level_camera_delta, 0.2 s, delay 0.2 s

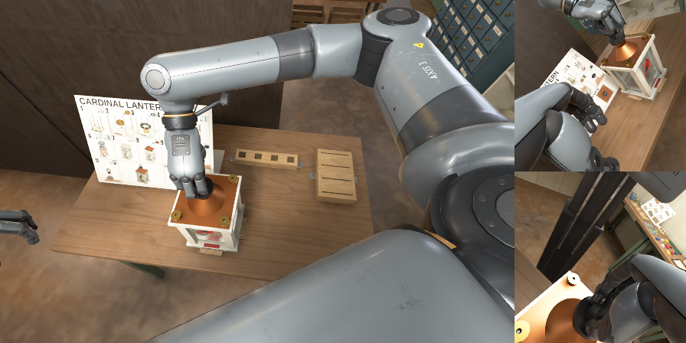R -127 468 269, 0 100 0, 6 0 -100, 18, tips 16 29 123, 25 63 124, 6 64 125, -13 40 66. L -433 426 110, 0 100 -1, -60 -1 -80, 45, tips 17 -16 123, 26 -77 125, 6 -77 125, -13 -40 66. Base. Head -23 57. Camera 1593, 0 84 54, 100 0 0

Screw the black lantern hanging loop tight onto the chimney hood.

R500500500501597501483t502515496i499493498m500490496r500500496 L500500500500500500500t500500500i501500500m500500500r500500500 B500500500
